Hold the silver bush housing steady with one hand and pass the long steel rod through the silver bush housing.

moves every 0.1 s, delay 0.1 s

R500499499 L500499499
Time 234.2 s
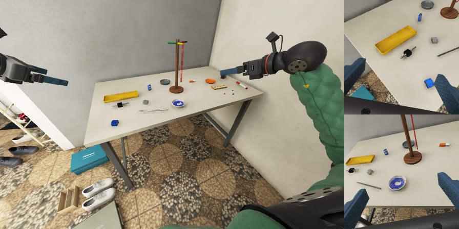C540 R563541378445541573581506558110e671606293 L384542360523560577588521457110e320603253

Le496494495
Le488481485
R500498498 L499498498e483473478
Le483471476
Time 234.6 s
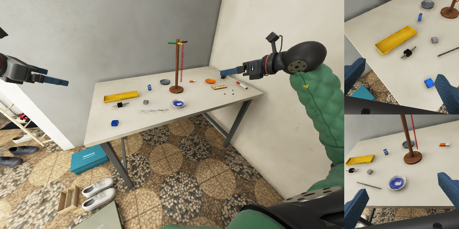C540 R563542378445541573581506558110e671606293 L385542360523560577588521457110e317599250

Le485471477
Le487471479
Le489471481
Le491473483
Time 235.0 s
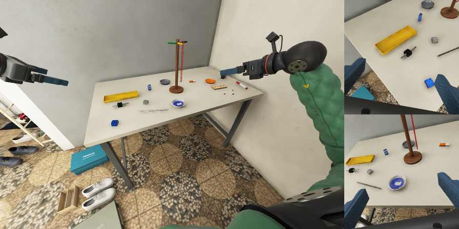C540 R563541378445541573581506558110e671606293 L384542360523560576588521457110e310585240

Le493474486
Le493475486
Le494476487
Le496478490
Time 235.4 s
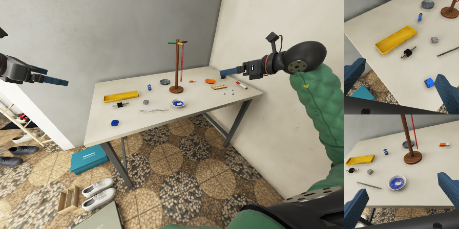C540 R563541378445541573581506558110e671606293 L384542360523560577588521457110e307574232

Le496480490
Le497482492
Le498481493
Le498485494
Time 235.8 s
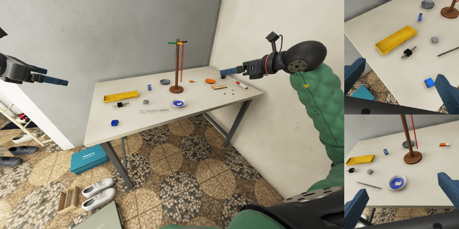C540 R563541378445541573581506558110e671606294 L384541360523560577588521457110e305564227

hold
hold
hold
R491504502500497499486 L508503505500499499490
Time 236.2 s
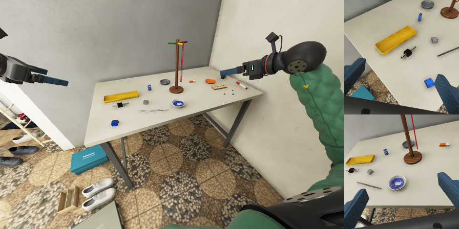C540 R563542378445541573581506558110e671606293 L384542360523560577588521457110e304560225

R481509505500493497472 L517509511499498499480
R469516510499489496500 L528517519498497498500
R461521512498486495460 L534521524498497498489
R457525512498484494500 L537524526498496498500e512518553
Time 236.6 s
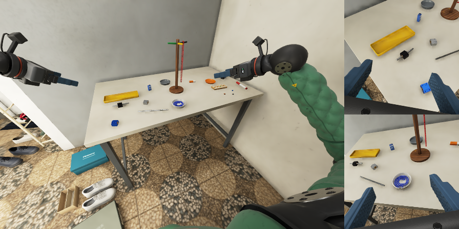C540 R553547382439545566574503567076e672601296 L392547366522561576590518459081e305564234

R457526512499483494486e489489530 L537524526498496498490e513517553
R457526510499483495500e478507537 L537525524498496497500e517519550
R457527511498483495486e469519541 L537527525498496497490e519521550
R459528511498483494500e464524541 L536528524497496497500e521521547
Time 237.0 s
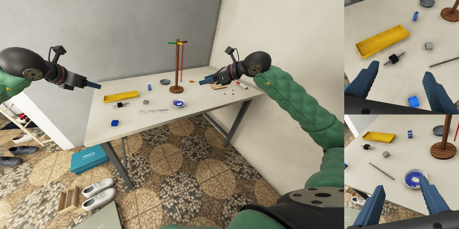C540 R535558387430552549557499582044e669595307 L408558377520563575592513464061e311570254

R459528511499483494500 L536527524497496498500e522521546
R460528510499484495500 L534528523498496498500e523520542
R461529509499484495500 L534529523498496497500
R461530509498484494500 L533531522498496497500
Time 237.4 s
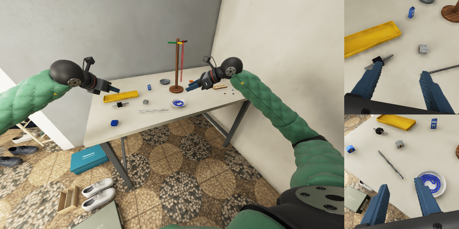C540 R519571392425559530536498593041e654605322 L423570387518565574595509469060e320578272

R462532510498484494500 L534533522498496497500
R464532510499484494500 L531532522498495498500
R465534509499484494500 L532533521498496498500
R467534508499484494500 L530534520498496497500
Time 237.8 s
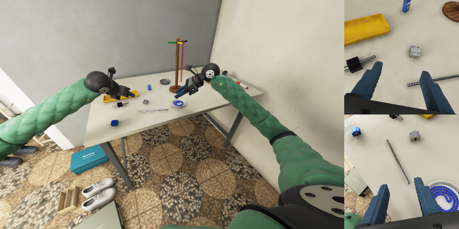C540 R503585397425566511512498599041e639612334 L437585397516567572597504475060e331588287

R469533508499485494500 L528534519498496497500
R474528506499488495500 L523528515498497498500e522517518
R482519504499492497500 L515520510499498499500
R492509501500496498500 L507507504
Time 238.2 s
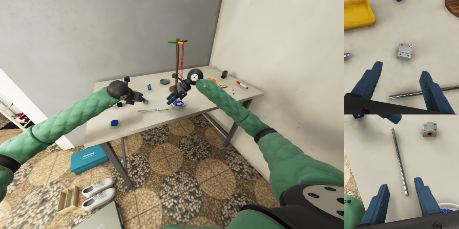C540 R491599400430571495492500600041e625617341 L448598404515569570598500479060e341597295

hold
R499498499500500500500
L499499499
hold
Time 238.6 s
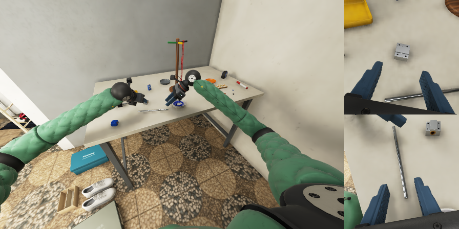C540 R490601400431572493490500599041e622617343 L449600405514569571598500480060e343598297

hold
L499498498
R500497498 L499497498
hold
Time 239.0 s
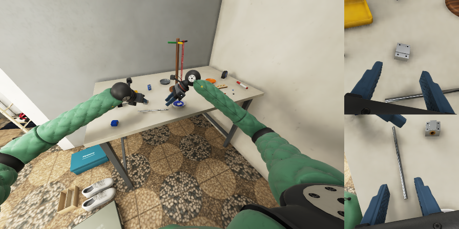C540 R490601400431572493490500599041e622617343 L449600405514569571598500480060e343598297

hold
hold
R492504498500500500488 L501504505500499500494
R484510497 L502510511
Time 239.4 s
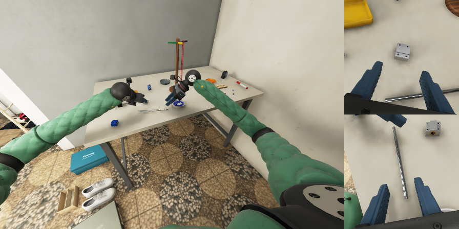C540 R490600400431572493490500600041e622617343 L449600405514569571598500480060e343598297

R475520496 L504520519
R473524496 L503525523
R476522496 L504522520
R486514497 L502513512
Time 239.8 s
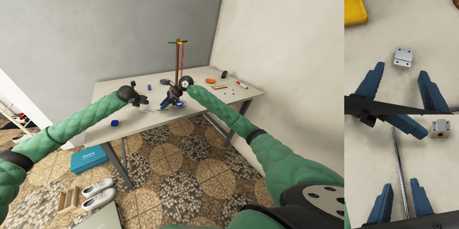C540 R480610399431572493490500599029e617621344 L451609414514570570598500481054e347601299

R493507497 L501506505
R496503498 L501503502
R498500499
L500500500
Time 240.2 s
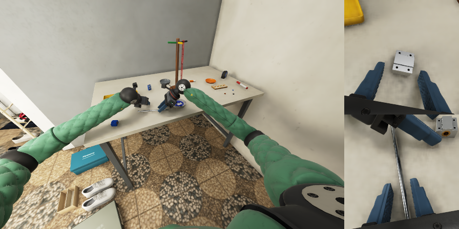C540 R477613399431572493490500599029e614624343 L451612417514569571598500481054e349604300

R499499499500501500472 L499499499500500500460
L500499499500500500460
L500498499500500500460
L500498499500500500470
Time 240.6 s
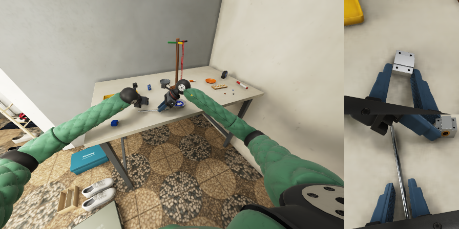C540 R477613399431572494491500600012e614624343 L452612417514569571598500481029e349604300

hold
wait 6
L500498498
hold
hold
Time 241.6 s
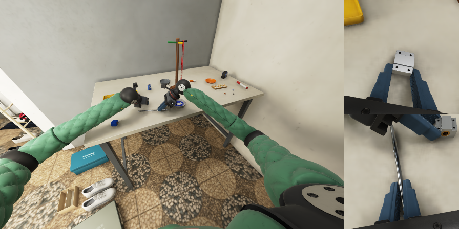C540 R477613399431572494491500600007e614624343 L452612417514569571598500481029e349604301

L499498499
R500498499
R503495499e497503500 L499497499
R507492498500503500500 L499496499500502499500
R514492496501508500500 L499496499500504499500
R519494496501514500500 L499497499500506500500
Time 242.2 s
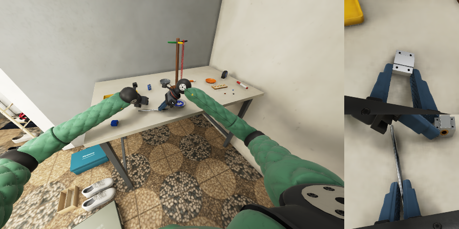C540 R478612398431572494492500600007e615624343 L451612417515570570598500480029e349603300

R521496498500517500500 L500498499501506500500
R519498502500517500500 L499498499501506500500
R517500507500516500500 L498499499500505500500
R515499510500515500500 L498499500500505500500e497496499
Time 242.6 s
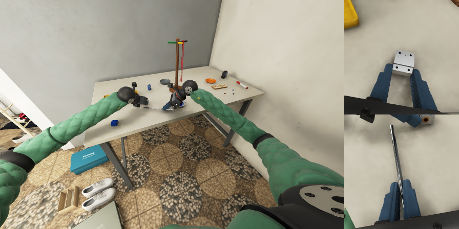C540 R487611398431572510515500599007e624623337 L451611417520569569596500472029e347602299

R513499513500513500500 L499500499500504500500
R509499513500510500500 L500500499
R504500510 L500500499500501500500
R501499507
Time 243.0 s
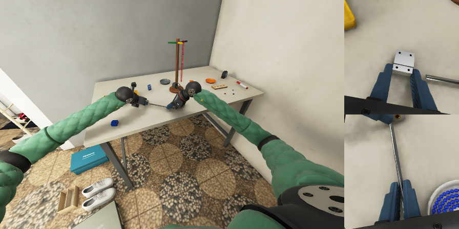C540 R492611404434572523533500594007e628623335 L451612417524569568594500467029e346601298

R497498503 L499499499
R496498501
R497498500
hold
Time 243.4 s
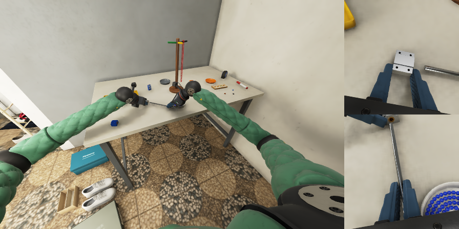C540 R492611406435572523534500594007e627623335 L451612417524569568594500466029e346601298

L500499499
hold
R499499499
R497500500
R494501501
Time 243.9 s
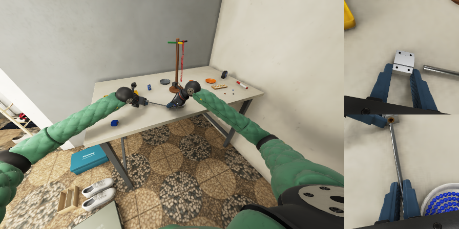C540 R492611406435572523534500594007e627623336 L451612417524569568594500466029e346601298

R492500502
R492498502
R494497501
hold
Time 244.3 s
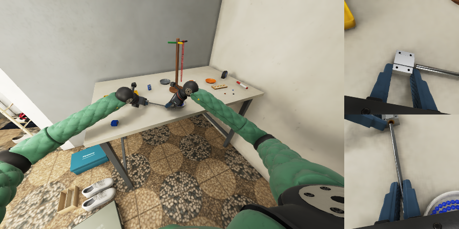C540 R489612407435572523534500594007e624624337 L451612417524569568594500466029e346601298

hold
R500498499
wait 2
R499498500
R498498501
R496498501
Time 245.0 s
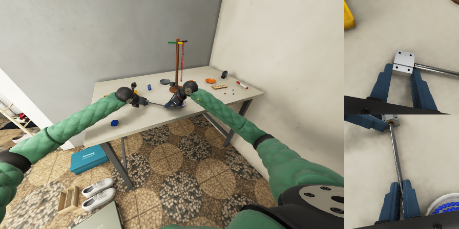C540 R488612408435572523534500594007e624624337 L451612417524569568594500466029e346601298

R495498501
R495498500
R496498500
hold
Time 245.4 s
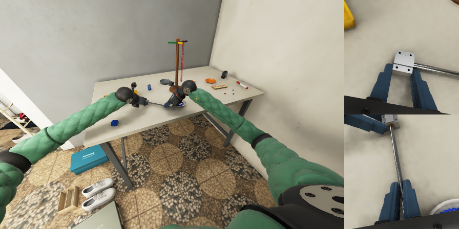C540 R487612408435572523534500594007e622624339 L451612417524569568594500466029e346601298

hold
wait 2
R494498501
R487498503
R478498506501501501500
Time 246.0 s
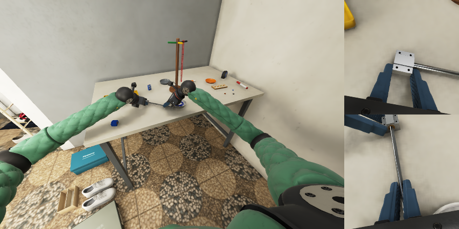C540 R485612409435572523534500594007e621624339 L451612417524569568594500466029e346601298

R472498508
R469498510 L499499498
R469498510
R471498510
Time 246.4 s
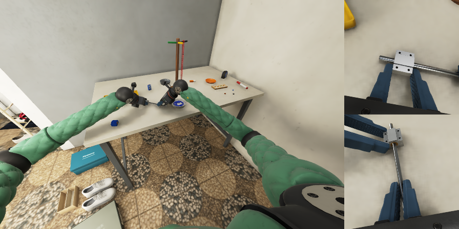C540 R473612413435572524534500594007e611625344 L451612417524569568594500466029e346601298

R475497508500500500500 L500499499
R481497506
R488497504
R495498501
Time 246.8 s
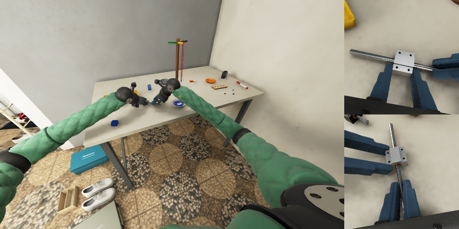C540 R464612416435572524534500594007e601625349 L451612417524569568594500466029e346601298

hold
hold
R500498499500500500515 L501500499500501500514
hold
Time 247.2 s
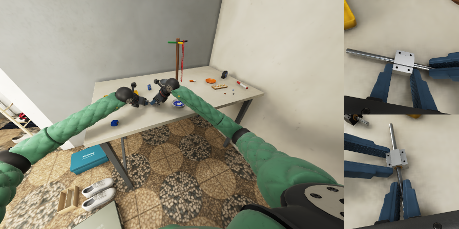C540 R463612416435572524534500594007e600625349 L451612417524569568594500466029e346601298

L500499499
R500498499
R500497499 L500497498
R504493498 L499493495
